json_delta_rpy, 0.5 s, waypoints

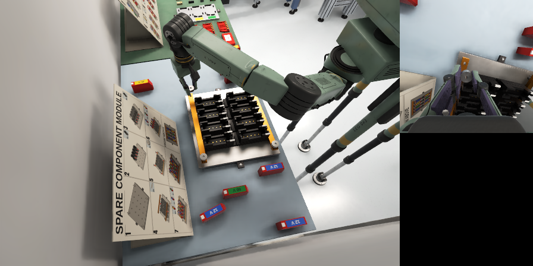R 747 -101 969, -8 -2 -100, -96 -27 8, 22. Base. Camera 805 451 1596, -8 -48 -87, -98 19 -2

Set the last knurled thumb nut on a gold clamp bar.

{"arm": {"position": {"x": 4.0, "y": -10.3, "z": -23.1}, "rotation": {"roll": 0.0, "pitch": 0.0, "yaw": 3.5}, "grip": 0.12}, "base": {"forward": 0.0, "left": 0.1, "turn_left": 0.0}}
